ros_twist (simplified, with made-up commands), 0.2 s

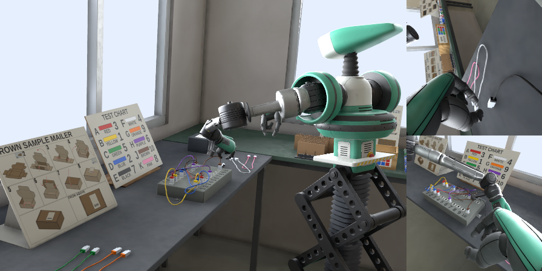R 330 109 200, -36 35 -87, 69 72 1, 10, tips 15 29 124, 15 64 125, 7 43 74, -10 41 66, -21 39 60. L 550 162 50, 62 -38 -69, 58 81 8, 5, tips 15 -33 124, 15 -61 125, 7 -43 74, -10 -40 66, -21 -39 59. Base. Camera -1125 1715 635, 75 -63 -21, -64 -77 6

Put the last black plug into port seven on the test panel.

right_twist: {linear: {x: 0.000, y: 0.000, z: 0.000}, angular: {x: 0.00, y: 0.00, z: 0.00}}
right_gripper: {position: 0.009}
right_thumb: {thumb_x: 0.000, thumb_y: 0.000, thumb_z: 0.000}
right_index: {index_x: 0.000, index_y: 0.000, index_z: 0.000}
right_middle: {middle_x: 0.000, middle_y: 0.000, middle_z: 0.000}
right_ring: {ring_x: 0.000, ring_y: 0.000, ring_z: 0.000}
right_little: {little_x: 0.000, little_y: 0.000, little_z: 0.000}
left_twist: {linear: {x: -0.007, y: -0.007, z: -0.002}, angular: {x: 0.18, y: -0.21, z: 0.00}}
left_gripper: {position: 0.006}
left_thumb: {thumb_x: 0.000, thumb_y: 0.019, thumb_z: 0.008}
left_index: {index_x: 0.001, index_y: -0.020, index_z: 0.008}
left_middle: {middle_x: 0.000, middle_y: 0.000, middle_z: 0.000}
left_ring: {ring_x: 0.000, ring_y: 0.000, ring_z: 0.007}
left_little: {little_x: 0.000, little_y: 0.000, little_z: 0.000}
cmd_vel: {linear: {x: 0.000, y: 0.000}, angular: {z: 0.00}}
